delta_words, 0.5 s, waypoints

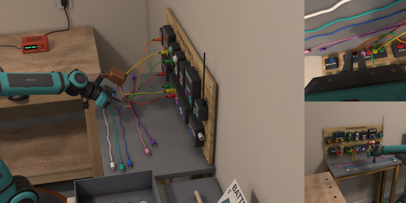R -149 1008 1615, 81 57 11, -14 0 99, 14. Camera 1088, -2 52 85, 100 3 0

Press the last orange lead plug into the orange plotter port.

R left 100 away 128 ccw 2 close 13
